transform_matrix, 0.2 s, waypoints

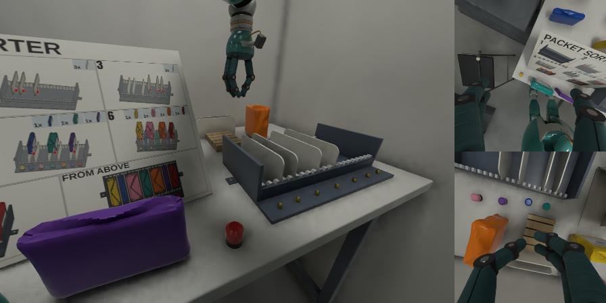R 498 -445 181, 0 0 -100, 9 100 0, 12, tips 0 -15 145, 12 14 146, -12 14 147. L 507 169 358, 1 0 -100, 0 -100 0, 126, tips 0 75 145, 12 -74 147, -12 -74 147. Base. Head -45 24. Camera 170 -65 203, 65 -64 -41, -71 -71 0
right matrix: -0.995 0.095 -0.001 0.498 0.095 0.995 -0.005 -0.445 0.001 -0.005 -1.000 0.181; gripper: 0.012; thumb: 0.000 -0.015 0.145; index: 0.012 0.014 0.146; middle: -0.012 0.014 0.147
left matrix: 1.000 0.003 0.005 0.507 0.003 -1.000 -0.004 0.169 0.005 0.004 -1.000 0.358; gripper: 0.126; thumb: 0.000 0.075 0.145; index: 0.012 -0.074 0.147; middle: -0.012 -0.074 0.147
base: 0.000 0.000 0.000
head: -0.783 0.420

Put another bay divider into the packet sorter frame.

right matrix: -0.996 0.095 -0.001 0.498 0.095 0.995 -0.004 -0.445 0.001 -0.004 -1.000 0.180; middle: -0.012 0.013 0.147
left matrix: 1.000 0.003 0.004 0.507 0.003 -1.000 -0.003 0.169 0.004 0.003 -1.000 0.357
base: -0.002 -0.025 0.053
